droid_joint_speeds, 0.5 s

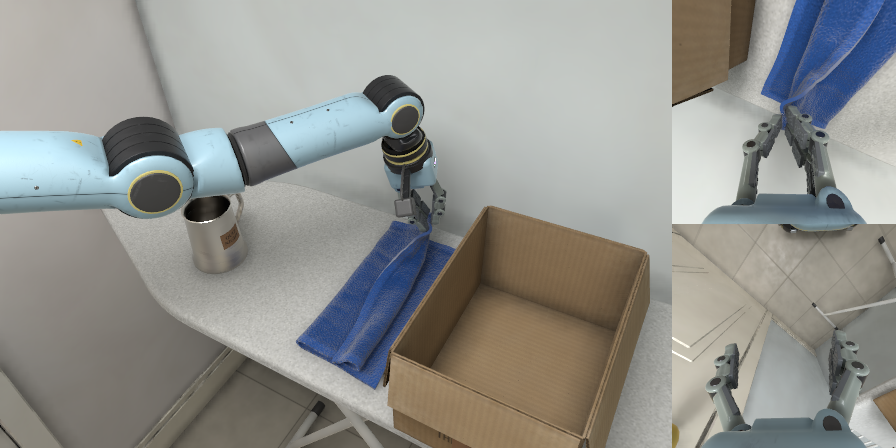R joints 30 0 86 0 -115 0, 516 -241 925, 0 0 -100, 0 100 0, 104. L joints 64 13 28 5 -76 54, 708 399 966, 27 7 -96, -88 43 -21, 4. Torso joints 530. Camera 463 -265 1568, 11 75 -65, 97 -21 -9

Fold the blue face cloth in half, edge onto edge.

[0.00, 0.00, 0.00, 0.00, 0.00, 0.00, 0.00, -0.13, -0.05, -0.13, -0.04, 0.63, 0.12, 1.00, 0.000]
